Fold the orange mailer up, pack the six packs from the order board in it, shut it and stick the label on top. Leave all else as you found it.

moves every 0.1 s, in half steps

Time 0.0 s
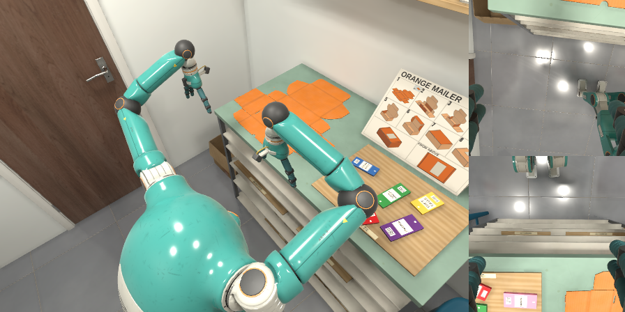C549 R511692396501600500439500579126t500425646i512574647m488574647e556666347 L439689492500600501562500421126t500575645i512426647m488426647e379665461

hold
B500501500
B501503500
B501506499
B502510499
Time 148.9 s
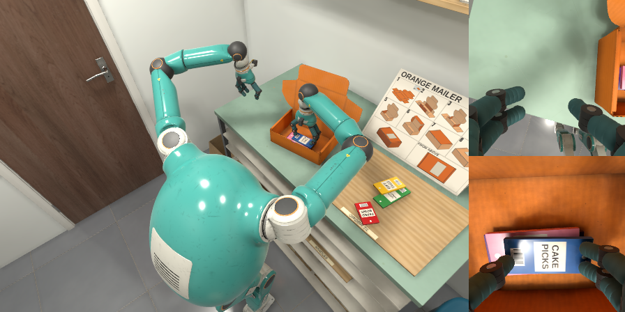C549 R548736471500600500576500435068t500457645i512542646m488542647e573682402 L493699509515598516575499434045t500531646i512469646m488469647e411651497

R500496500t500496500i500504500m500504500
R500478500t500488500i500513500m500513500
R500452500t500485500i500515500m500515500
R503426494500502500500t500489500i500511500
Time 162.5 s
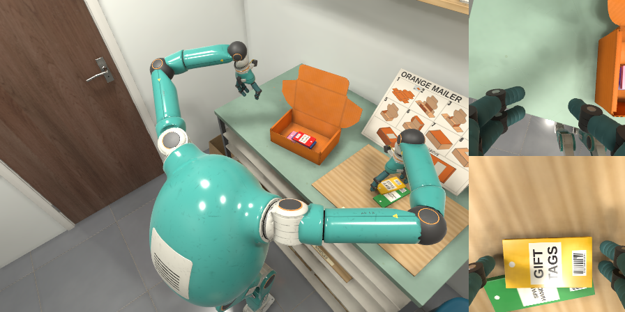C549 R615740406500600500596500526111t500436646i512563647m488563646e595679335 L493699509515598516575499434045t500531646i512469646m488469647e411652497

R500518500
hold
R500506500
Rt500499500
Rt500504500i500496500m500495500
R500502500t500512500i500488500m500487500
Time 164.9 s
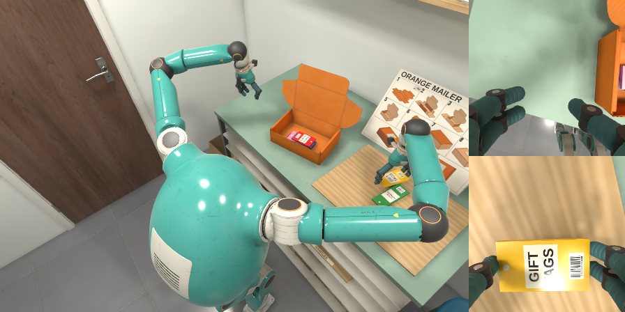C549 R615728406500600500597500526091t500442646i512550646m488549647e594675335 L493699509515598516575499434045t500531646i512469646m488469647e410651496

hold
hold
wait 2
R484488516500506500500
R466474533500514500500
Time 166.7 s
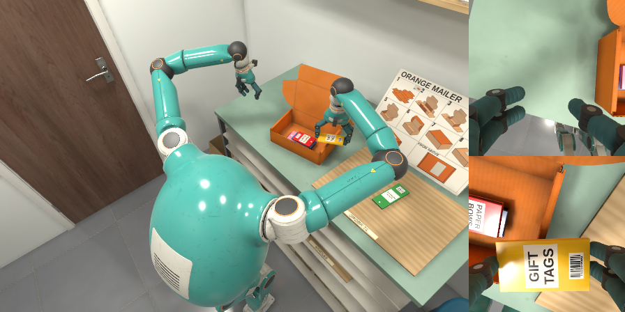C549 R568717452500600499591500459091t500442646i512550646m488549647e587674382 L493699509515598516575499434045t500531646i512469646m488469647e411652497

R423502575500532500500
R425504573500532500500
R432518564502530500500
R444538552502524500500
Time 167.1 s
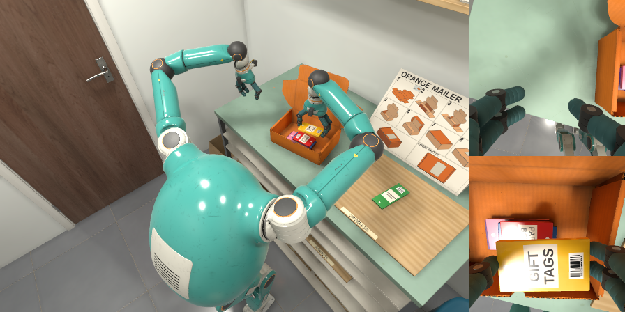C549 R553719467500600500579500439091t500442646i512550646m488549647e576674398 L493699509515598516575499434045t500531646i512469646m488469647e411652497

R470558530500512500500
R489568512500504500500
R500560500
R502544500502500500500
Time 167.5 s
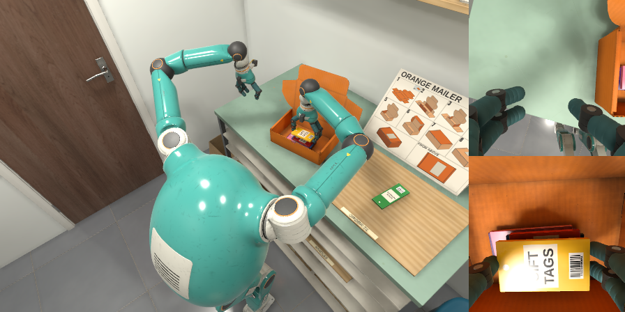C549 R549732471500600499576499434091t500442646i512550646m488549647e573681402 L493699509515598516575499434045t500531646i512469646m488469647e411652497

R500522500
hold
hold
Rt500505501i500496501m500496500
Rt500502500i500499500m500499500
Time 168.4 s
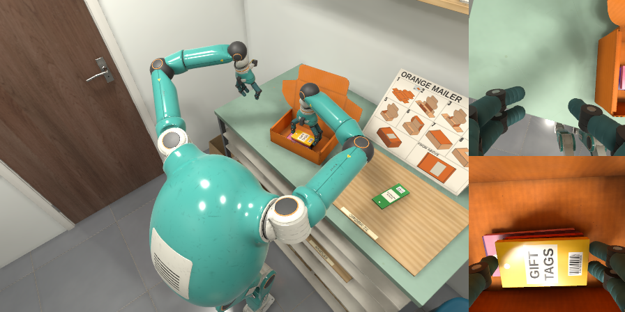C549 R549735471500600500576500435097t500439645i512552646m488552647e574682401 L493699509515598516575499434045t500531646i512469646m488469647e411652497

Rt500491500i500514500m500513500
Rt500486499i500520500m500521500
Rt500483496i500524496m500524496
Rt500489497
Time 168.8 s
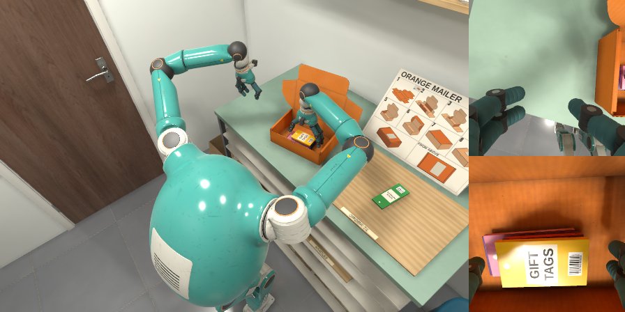C549 R549735471500600500576500435126t500425644i512572646m488572647e574682401 L493699509515598516575499434045t500531646i512469646m488469647e411652497

Rt500493498
Rt500496498m500504498
Rt500498499m500502499
Rt500500499
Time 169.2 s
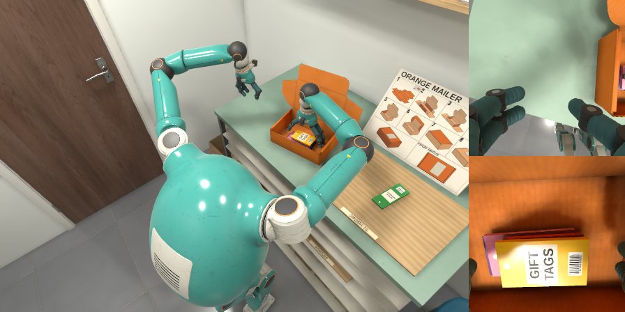C549 R549735471500600500576500435126t500418641i512580643m488580643e574682401 L493699509515598516575499434045t500531646i512469646m488469647e411652497

Rt500501500
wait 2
R500492500
R500482500
R500460500
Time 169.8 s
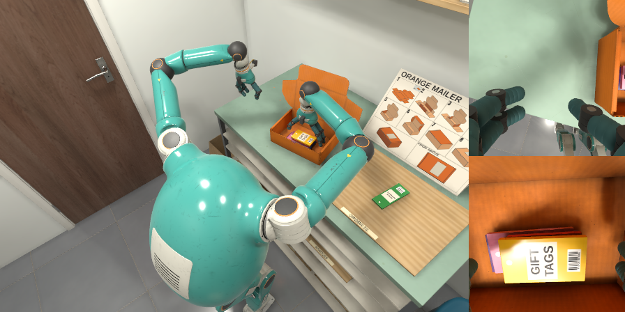C549 R549733471500600500576500435126t500419642i512580643m488580643e574681401 L493699509515598516575499434045t500531646i512469646m488469647e411652497

R503442496
R516430482500492500500
R533434463500482500500
R551458443500474500500
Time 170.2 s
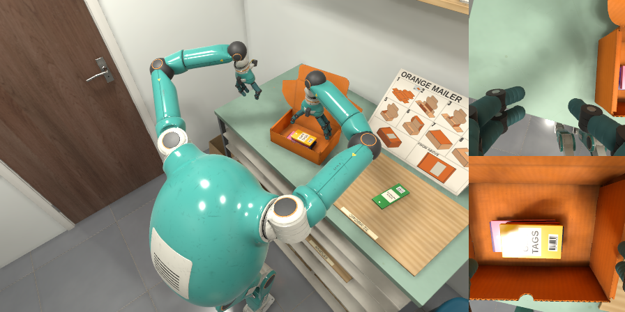C549 R553718466500600501581500441126t500419642i512580643m488580643e576674398 L493699509515598516575499434045t500531646i512469646m488469647e411652497

R565484429500468500500
R571498424498466500500
R571500424498466500500
R569502424500464500500
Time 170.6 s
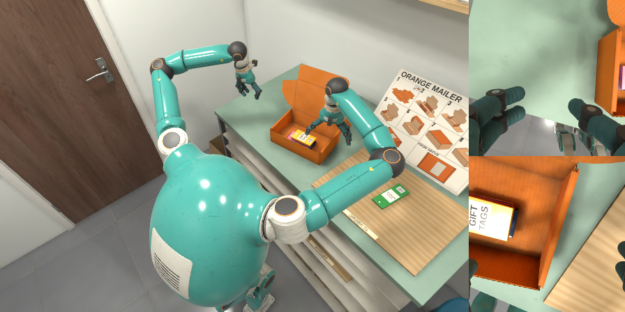C549 R568717449500600500593500463126t500419642i512580643m488580643e587674382 L493699509515598516575499434045t500531646i512469646m488469647e411652497

R569500424500464500500
R569502424500466500500
R569502426500466500500e521492416
R571506424498466498500
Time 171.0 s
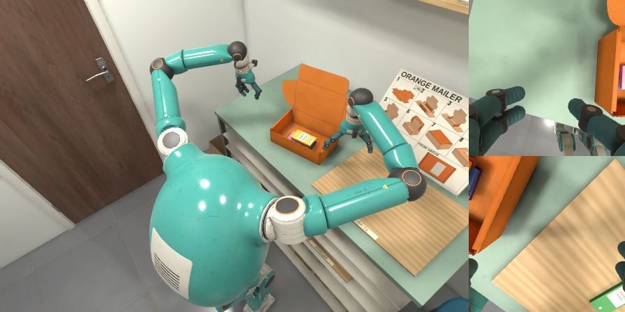C549 R583718433500600501599500489126t500419642i512580643m488580643e593674363 L493699509515598516575499434045t500531646i512469646m488469647e410652497

R569506424498466498500
R569512424500466500500
R569514426500464500500
R569518424500464500500
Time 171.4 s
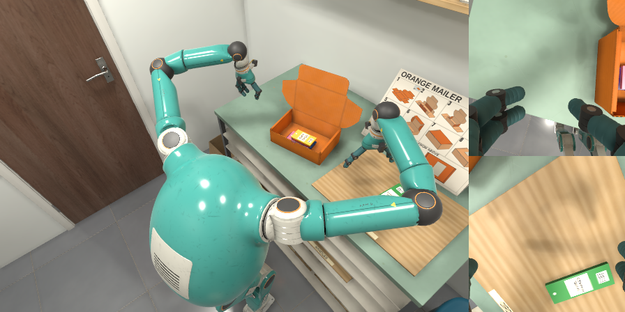C549 R598721416500600500599500515126t500419642i512580643m488580643e595674345 L493699509515598516575499434045t500531646i512469646m488469647e410652497

R569520426500466500500
R567522428500468498500
R565522429500468498500
R553518442500472500500
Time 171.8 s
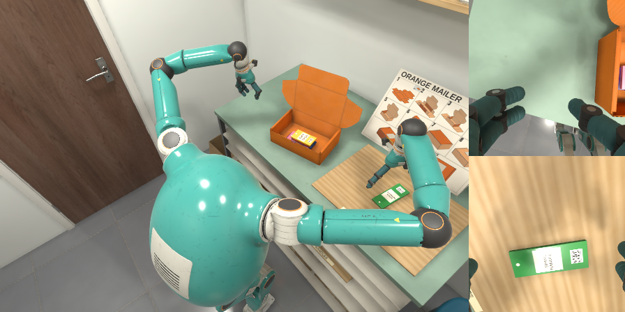C549 R611725401500600500593500538126t500419642i512580643m488580643e593673330 L493699509515598516575499434045t500531646i512469646m488469647e411652497

R539512458500480500500
R519506477
hold
R500500500
hold
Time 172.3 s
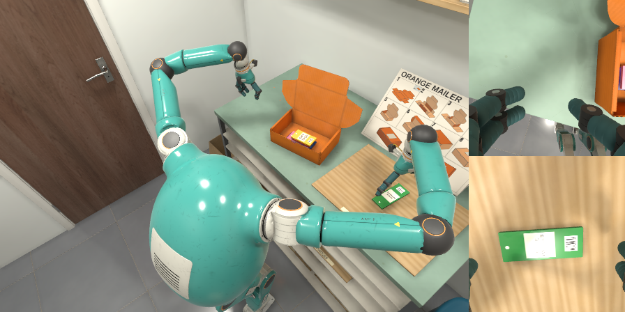C549 R615726397500600500590500544126t500419642i512580643m488580643e592673326 L493699509515598516575499434045t500531646i512469646m488469647e411652497

R500504500
R496524497
R491546493498498500500
R491558493e499504492
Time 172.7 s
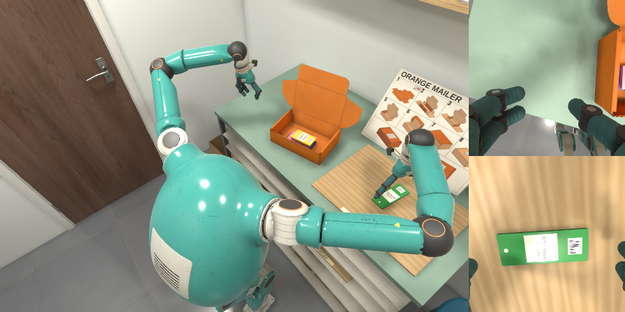C549 R614731396500600500590500544126t500419642i512580643m488580643e592674325 L493699509515598516575499434045t500531646i512469646m488469647e411652497

R494560497e499508494
R498550498
R498542498
R500522500
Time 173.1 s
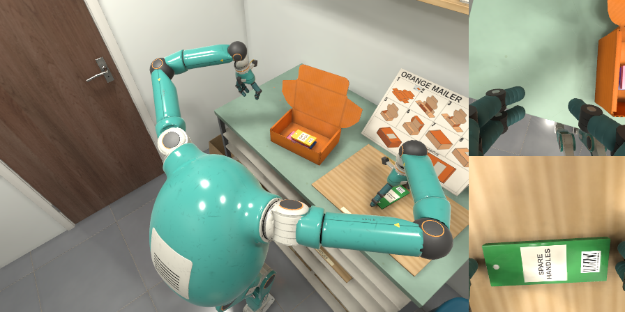C549 R613742395500600499590500545126t500419642i512580643m488580643e592676325 L493699509515598516575499434045t500531646i512469646m488469647e411652497

hold
hold
hold
R500498500t500503502i500497502m500496502
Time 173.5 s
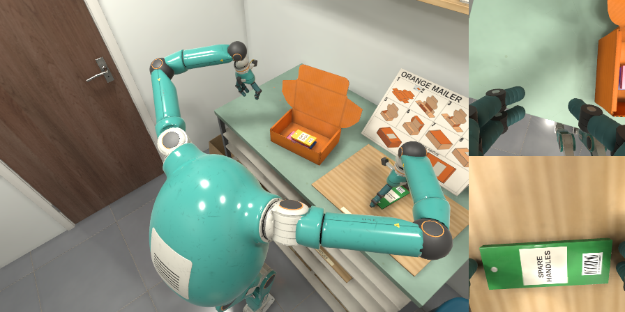C549 R613742396500600500590500545126t500418641i512581643m488581643e592676325 L493699509515598516575499434045t500531646i512469646m488469647e411652497

R500494500t500511504i500489504m500488504
R500494500t500511504
Rt500509503i500490503
Ri500489501m500488501
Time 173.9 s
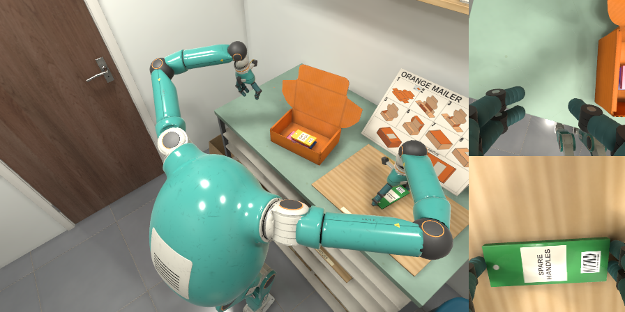C549 R613741396500600500590500545126t500427645i512571646m488572646e592676325 L493699509515598516575499434045t500531646i512469646m488469647e411652497

Rt500493498i500497501m500496501
Rt500497500i500497502m500496502
hold
R500506500t500507503i500492501m500491501
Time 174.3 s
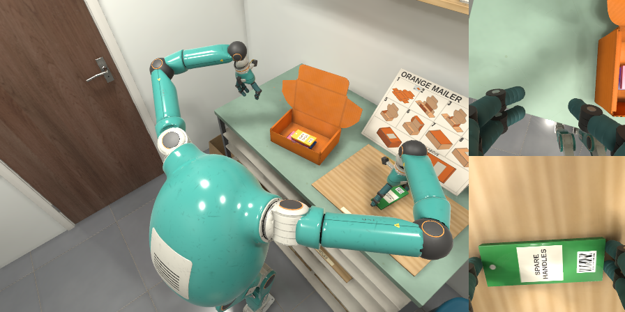C549 R613741395500600500590500545126t500423644i512569647m488568647e592676325 L493699509515598516575499434045t500531646i512469646m488469647e411652497

R502508500
R500506500
R500502498m500494501
R498494498
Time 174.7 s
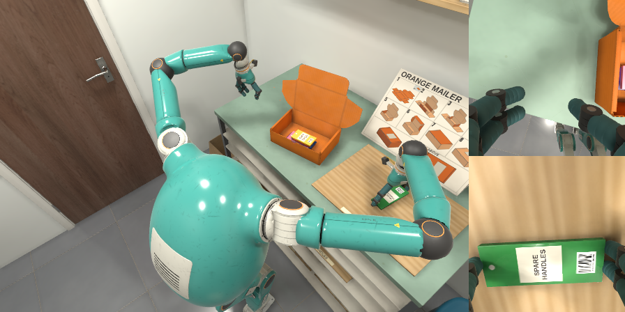C549 R613741396500600500590500545126t500423644i512567646m488566646e592676325 L493699509515598516575499434045t500531646i512469646m488469647e411652497

R500484498
R500464500
R500448502
R500444502
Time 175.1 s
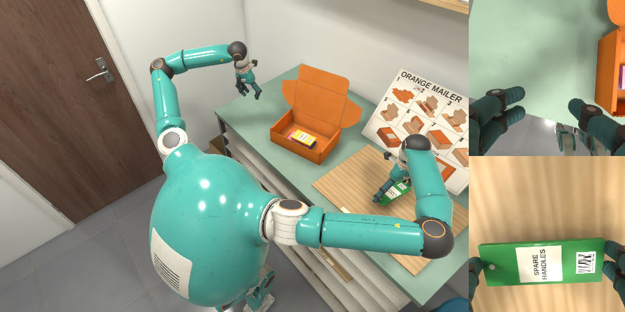C549 R613734395500600499590500544126t500423644i512566646m488566646e592674324 L493699509515598516575499434045t500531646i512469646m488469647e411652497

R500450500
R500470500
hold
hold
hold
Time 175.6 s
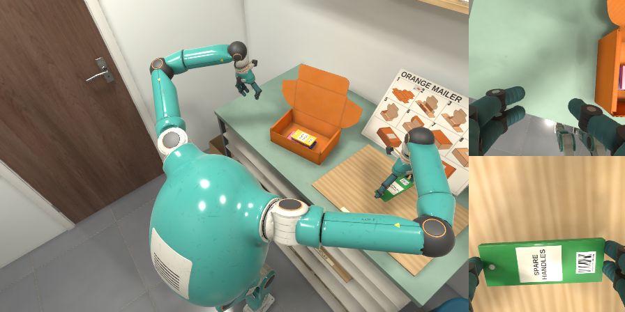C549 R613727396500600500590500544126t500423644i512566646m488566646e592672325 L493699509515598516575499434045t500531646i512469646m488469647e411652497

hold
R482490519500508500500
R465478539500518500500
R449466559500526500500
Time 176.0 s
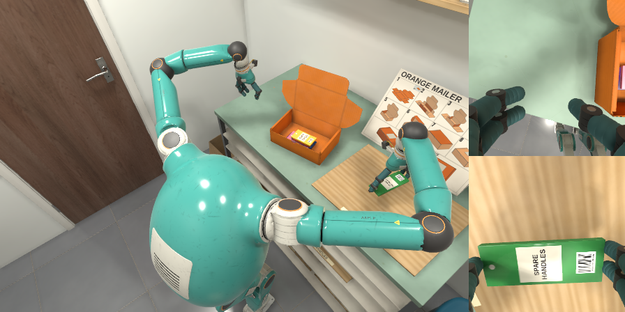C549 R610725400500600500592500539126t500423644i512566646m488566646e593672328 L493699509515598516575499434045t500531646i512469646m488469647e411652497

R439462571500532500500
R432466578500534500500e510498573
R428476582500536500500
R426486582500536500500t500504502m500494501
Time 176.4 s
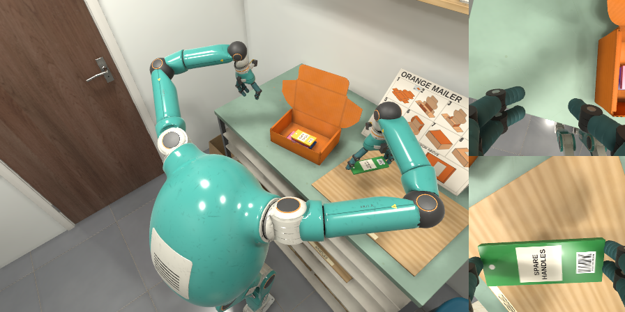C549 R594718418501600500599499511126t500423644i512566646m488566646e595673343 L493699509515598516575499434045t500531646i512469646m488469647e411652497

R426494582500536502500
R428498582500538502500
R428500582500538500500
R426500582500538500500
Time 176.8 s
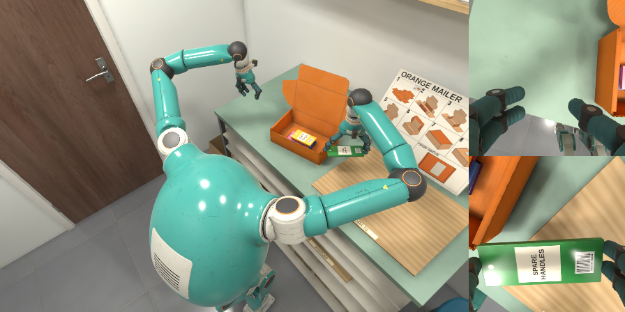C549 R580718434500600499599500487126t500422644i512565647m488565646e593675363 L493699509515598516575499434045t500531646i512469646m488469647e411652497

R427500584500538500500
R427502584500536500500
R426502582500536500500
R426500582500538502500
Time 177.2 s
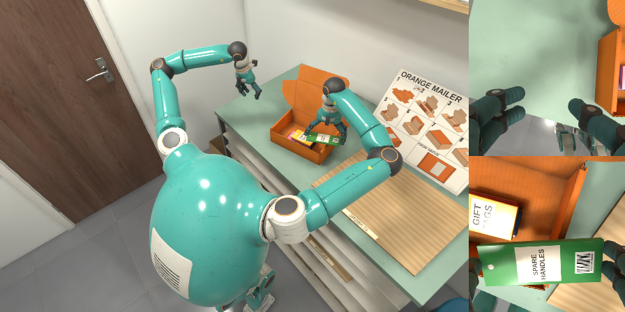C549 R563718454500600499590499457126t500422644i512565647m488565646e586675383 L493699509515598516575499434045t500531646i512469646m488469647e411652497

R428502582502538500500
R430508580502536500500
R437520571502532500500
R460546546500520500500
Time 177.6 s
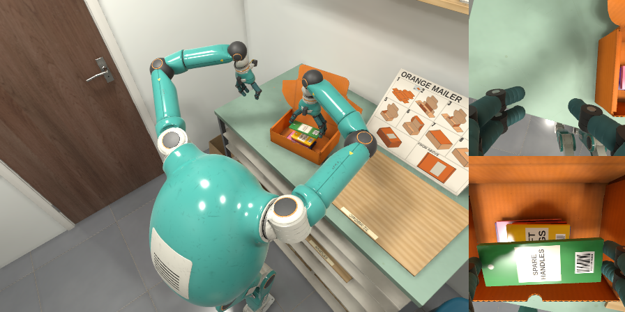C549 R549721470500600499577499436126t500422644i512565647m488565646e574675400 L493699509515598516575499434045t500531646i512469646m488469647e411652497

R484566518500508500500
R498564502
R500546500
R498524500502500500500
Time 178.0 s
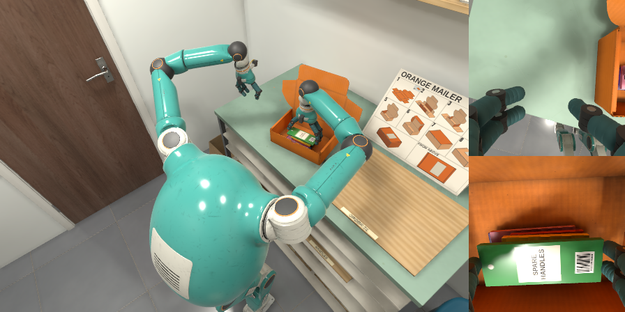C549 R548732471500600499576499435126t500422644i512565647m488565646e573681402 L493699509515598516575499434045t500531646i512469646m488469647e411652497

hold
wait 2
Rt500503501i500498500m500497501
Rt500501500i500500501m500500501
Rt500498499i500502500m500502500
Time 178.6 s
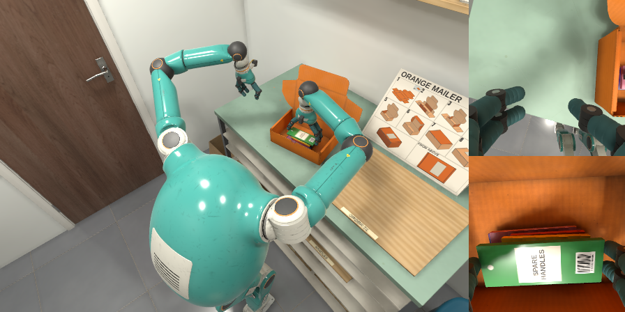C549 R548733471500600500576500435126t500421644i512566647m488566646e573682402 L493699509515598516575499434045t500531646i512469646m488469647e411652497

Rt500497499i500503500m500503500
Rt500496498i500504500m500503500
Rt500495497i500510498m500510499
Rt500500499m500509499
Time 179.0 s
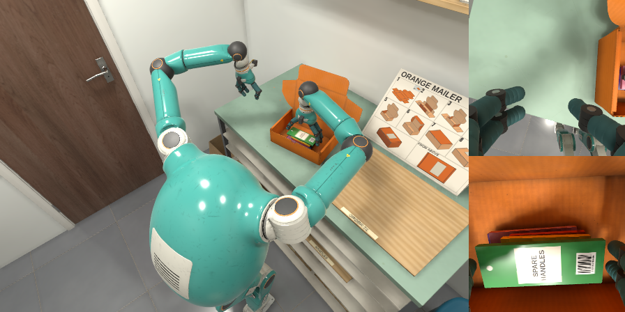C549 R548733471500600500576500435126t500417641i512573646m488574646e573682402 L493699509515598516575499434045t500531646i512469646m488469647e411652497

Rt500504502
Rt500505503i500502500
hold
R500496500t500502501
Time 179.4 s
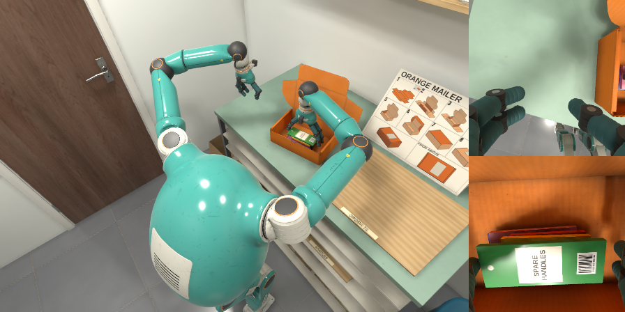C549 R548733471500600500576500435126t500421644i512577645m488577645e573682402 L493699509515598516575499434045t500531646i512469646m488469647e411652497

R502488500m500499500
R502470500
R500450500
R500438500
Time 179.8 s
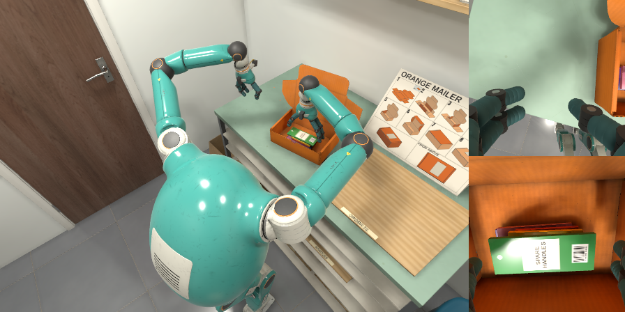C549 R548725471500600500576500435126t500422644i512577645m488576645e573679402 L493699509515598516575499434045t500531646i512469646m488469647e411652497

R500442500
R500458500
hold
R500496500
